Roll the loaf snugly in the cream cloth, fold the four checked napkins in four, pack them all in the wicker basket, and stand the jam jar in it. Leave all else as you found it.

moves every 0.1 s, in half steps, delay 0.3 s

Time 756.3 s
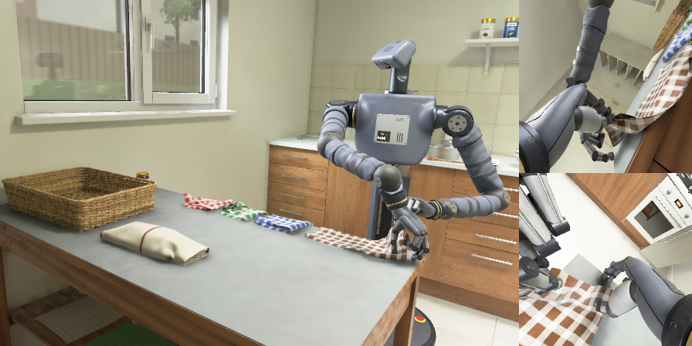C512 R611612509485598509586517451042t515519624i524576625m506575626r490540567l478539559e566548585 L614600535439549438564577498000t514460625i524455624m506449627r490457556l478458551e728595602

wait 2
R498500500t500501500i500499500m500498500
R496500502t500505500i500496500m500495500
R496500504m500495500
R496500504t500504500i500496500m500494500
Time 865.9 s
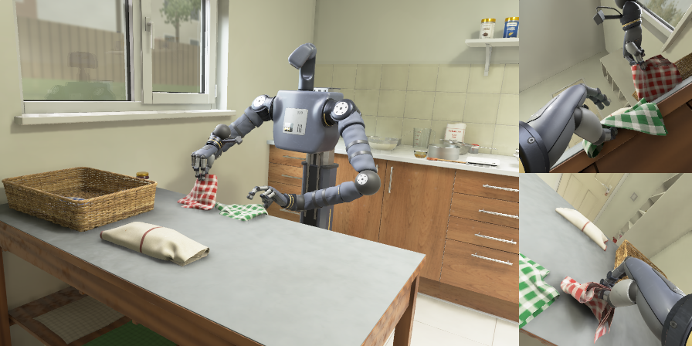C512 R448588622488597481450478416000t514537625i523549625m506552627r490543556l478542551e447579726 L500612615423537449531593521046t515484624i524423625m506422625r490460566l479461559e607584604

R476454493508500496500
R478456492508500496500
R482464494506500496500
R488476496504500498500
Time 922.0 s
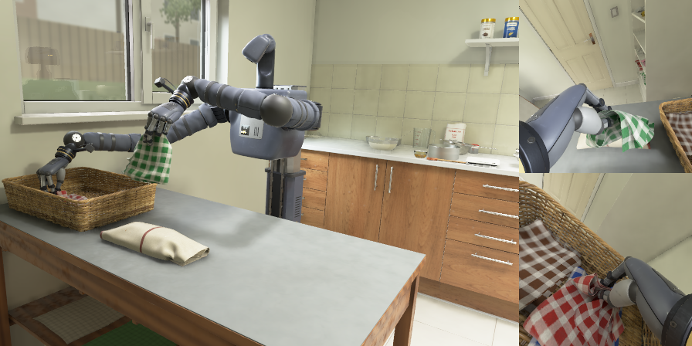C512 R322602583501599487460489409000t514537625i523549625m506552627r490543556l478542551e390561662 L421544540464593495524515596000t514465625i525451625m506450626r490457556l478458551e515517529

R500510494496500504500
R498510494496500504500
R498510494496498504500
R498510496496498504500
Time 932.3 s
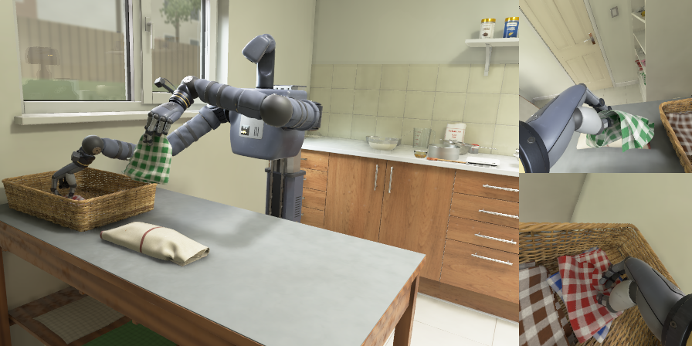C512 R328606591500600499400500499017t515531624i523563625m506563625r490540566l479539559e399574657 L421544540464593495524515596000t514465625i525451625m506450626r490457556l478458551e515517529

hold
hold
hold
hold
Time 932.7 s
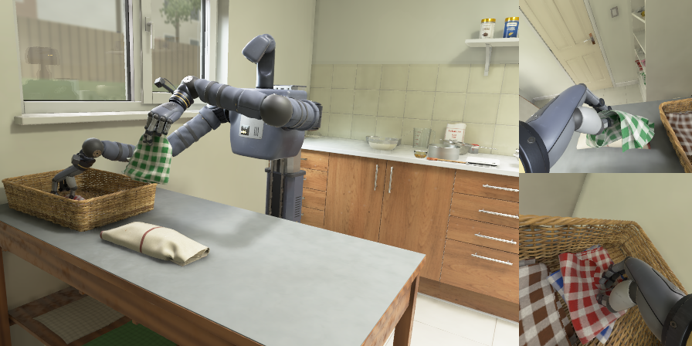C512 R328609591500600499400500499017t515531624i523563625m506563625r490540566l479539559e400574657 L421544540464593495524515596000t514465625i525451625m506450626r490457556l478458551e515517529

R500500500
R500502500
R500504500
R502504500
R502504500
R500504498
R500506500
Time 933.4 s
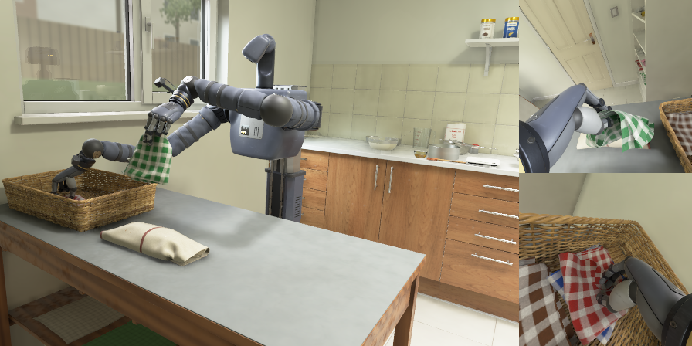C512 R328610591500600499400500499017t515531624i523563625m506563625r490540566l479539559e400574657 L421544540464593495524515596000t514465625i525451625m506450626r490457556l478458551e515517529

R500504500
R500504500
R500504500
R500504500
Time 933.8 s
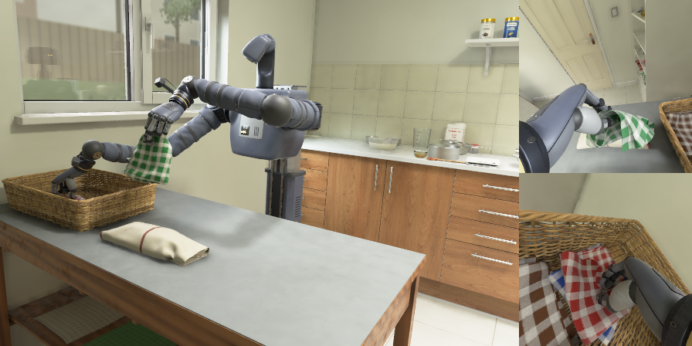C512 R328611591500600499400500499017t515531624i523563625m506563625r490540566l479539559e400574657 L421544540464593495524515596000t514465625i525451625m506450626r490457556l478458551e515517529

R500506500
R500506500
R502504500502502500500
R502504500
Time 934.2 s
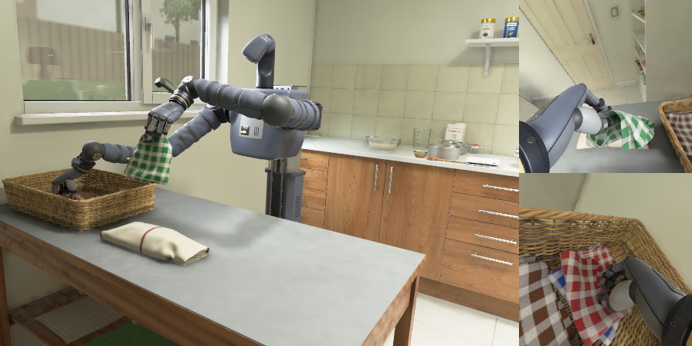C512 R328612591500600499400500499017t515531624i523563625m506563625r490540566l479539559e400575657 L421544540464593495524515596000t514465625i525451625m506450626r490457556l478458551e515517529

R500506500500500500500
R500508500
hold
R500508500i500500501
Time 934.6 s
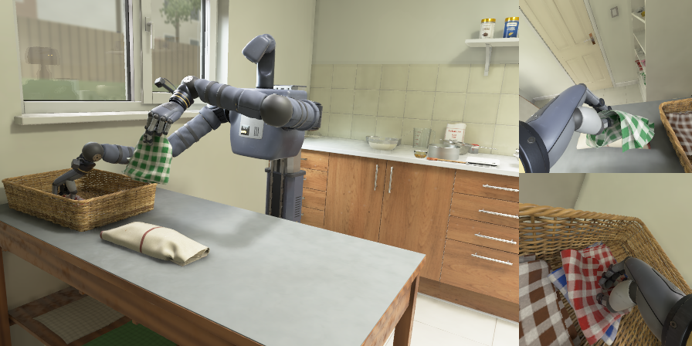C512 R328612591500600500400500500016t515531624i523563625m506563625r490540566l479539559e401575656 L421543540464593495524515596000t514465625i525451625m506450626r490457556l478458551e515517529

hold
R500502500m500501501
R500502500t499500501
Ri501500500
hold
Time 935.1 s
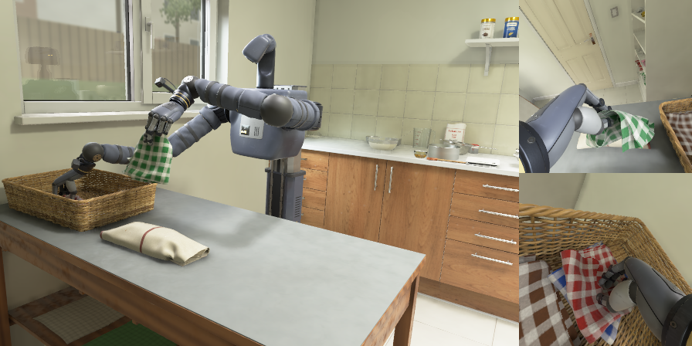C512 R328613591500600500400500500016t515531624i523562626m506562625r490540566l479539559e401575656 L421543540464593495524515596000t514465625i525451625m506450626r490457556l478458551e515517529

Ri501501500
Rt500499500
hold
Rt500498500i500502500m500501500
Rt500493500i500507500m500506500
R498504502t500492500i500508500m500507500
Rt500492500i500507500m500507500
R498506502t500493500i500505500m500505500
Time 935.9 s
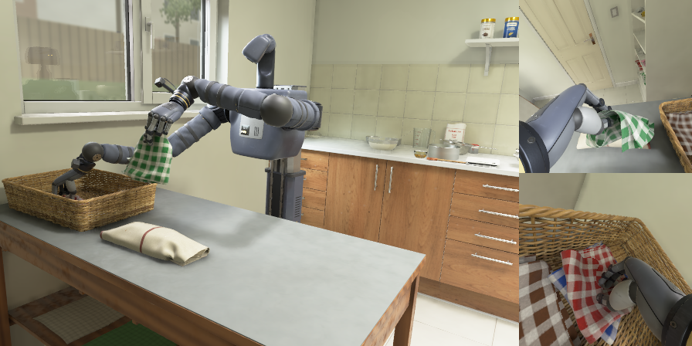C512 R328612591500600500400500500016t515531625i524563625m506563625r490540566l479539559e401575656 L421543540464593495524515596000t514465625i525451625m506450626r490457556l478458551e515517529

R496506502t500485499i499512499m500512499
R496504502t501480499i499517499m500517499
R494504502t501480499i499516499m500516499
R494504500t500485499i500510500m500511500
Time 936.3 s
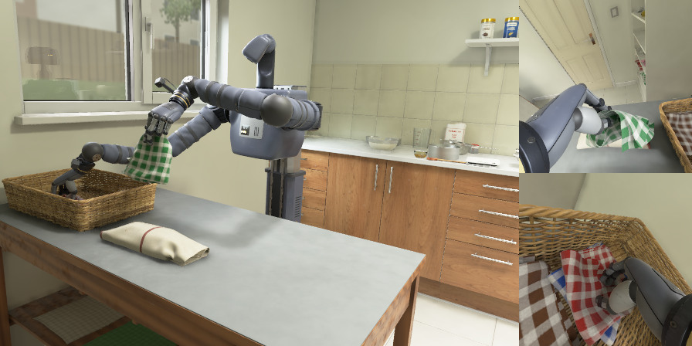C512 R328613591500600500400500500029t515526624i524570625m506570625r490540566l479539559e401575656 L421543540464593495524515596000t514465625i525451625m506450626r490457556l478458551e515517529

R494504500i500505500m500507500
R496504500t500514501i500490501m500493501r500500499l500500499
R496504500t501531497i500481500m500484499r500500497l500500497
R494504500t503542491i499476498m500479497
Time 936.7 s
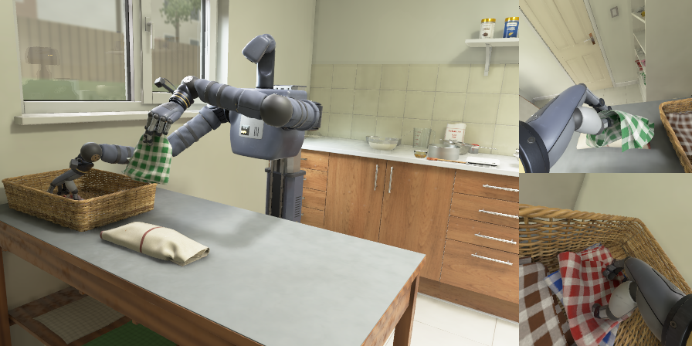C512 R326613591500600500400500500063t516508623i523587624m506586624r490540566l479539559e400574656 L421544540464593495524515596000t514465625i525451625m506450626r490457556l478458551e515517529

R494504500t503532490i499481497m500483496r500500497l501501497
R494504500t501514495i499486497m500488498r500500497l501501497
R496502500t499497503i500494500m500495501
R496500500t498490506i501498501m500499503r500501497l500500498
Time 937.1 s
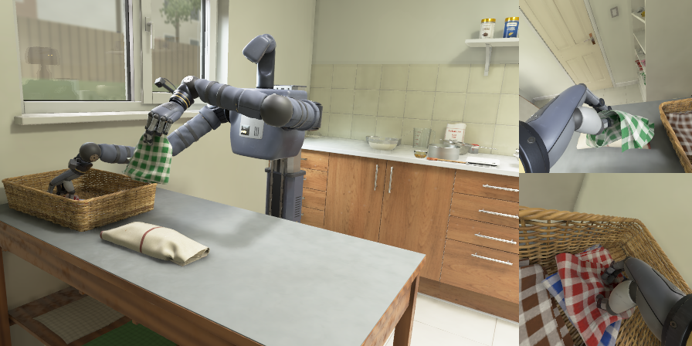C512 R325613591500600500400500500033t516528623i523576625m506576624r490540564l479539558e400573655 L421543540464593495524515596000t514465625i525451625m506450626r490457556l478458551e515517529

Rt498489505m500501502r500501497l500500498
R498502500t499492503i501500501l500501498
R498502500500498500500t499495502m500500501r500501498
Rt500496502m500501502
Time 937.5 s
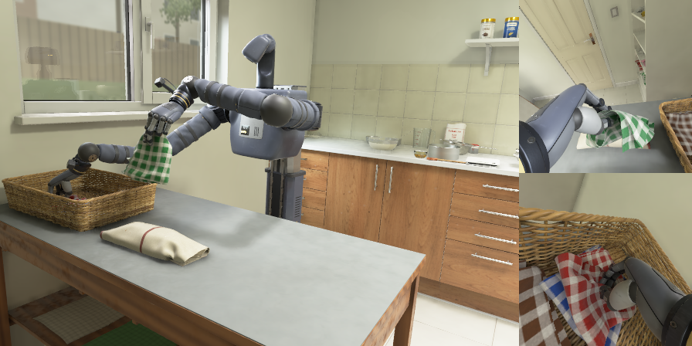C512 R324613591500600500400500500003t517543619i522561623m506562622r490540560l479540554e399572654 L421543540464593495524515596000t514465625i525451625m506450626r490457556l478458551e515517529

R500502500t500496501i500502501r500501501l500500501
Rt500497501r500500503l500499502
Rl501499503
Rr500499503l501499503
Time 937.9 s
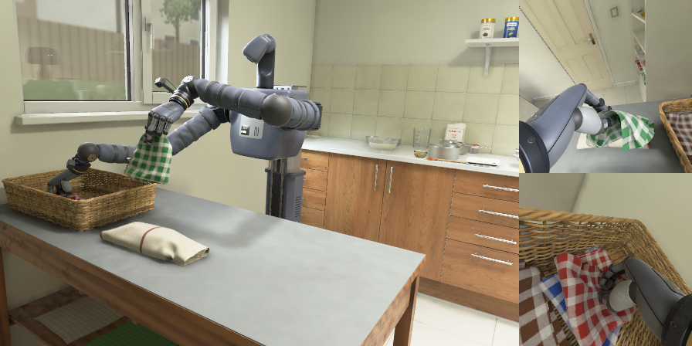C512 R324613591500600500400500499011t515535623i523560624m506562624r490541558l478541552e399572654 L421543540464593495524515596000t514465625i525451625m506450626r490457556l478458551e515517529

Rr500499503
Rt500498501i501502501m500502501r500500502l500500502
R500502500t500493501i501506501m500506501r500500502
R500500500t500485501i501515501m500514501r500500502l500500502
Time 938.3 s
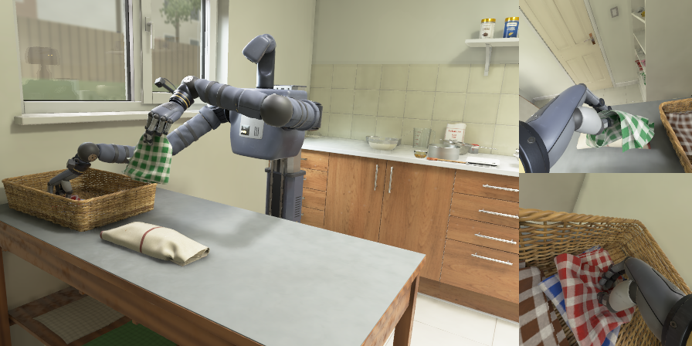C512 R324613591500600500400500499014t515533623i523561624m506563624r490541561l479540555e399572654 L421543540464593495524515596000t514465625i525451625m506450626r490457556l478458551e515517529

R500498500t500481501i500519501m500518501r500500502
R500496500t500483500i500517500m500515500r500500502l500500502
Rt500487500i500512500m500511500
Rt500491499i500504500m500507500
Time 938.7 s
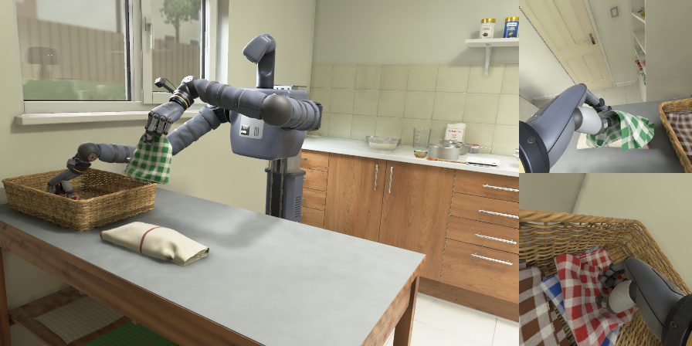C512 R324612591500600500400500499032t515524624i524570625m506571625r490541564l479540558e399572654 L421543540464593495524515596000t514465625i525451625m506450626r490457556l478458551e515517529

Rt500496499
Ri500498500
Rt500506500i500499500m500499500
Rt500513500i500496500m500495500r500500498l501500498
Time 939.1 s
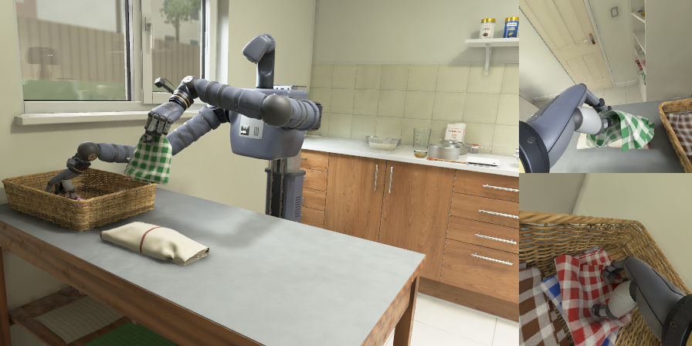C512 R324612591500600500400500499061t515508624i524584626m506585625r490541566l478540559e399572654 L421544540464593495524515596000t514465625i525451625m506450626r490457556l478458551e515517529

Rt501519499i499494500m500492499r500500497
Rt501516499i499493500m500492499l501500497
Rt500508499i500495499m500494499r500500497
Rt499486501i501505500m500504501r500500502l500500502
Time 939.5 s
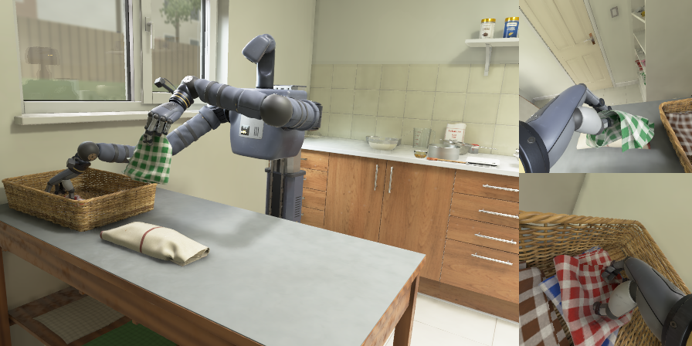C512 R324612591500600500400500499050t515516624i524581626m506583625r490541565l479540558e399572654 L421544540464593495524515596000t514465625i525451625m506450626r490457556l478458551e515517529

Rr500499503l500500502
hold
Rr500500502l500500501
hold
